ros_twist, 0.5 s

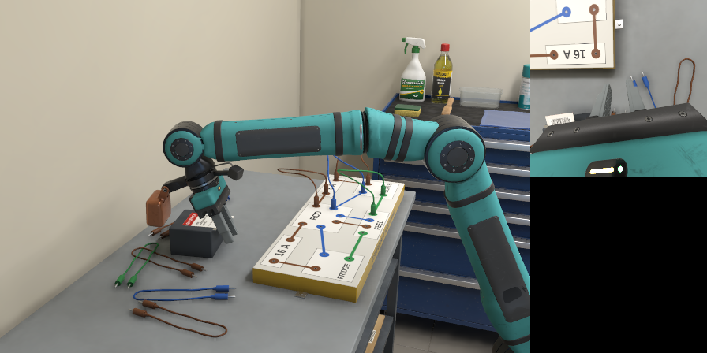R 764 -42 127, -39 7 -92, 20 98 -1, 26. Base. Camera 721 1123 703, -3 -93 -35, -100 4 -1

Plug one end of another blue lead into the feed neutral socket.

twist: {linear: {x: 0.036, y: 0.030, z: -0.095}, angular: {x: 0.03, y: 0.12, z: 0.04}}
gripper: {position: 0.026}
cmd_vel: {linear: {x: 0.000, y: 0.000}, angular: {z: 0.000}}
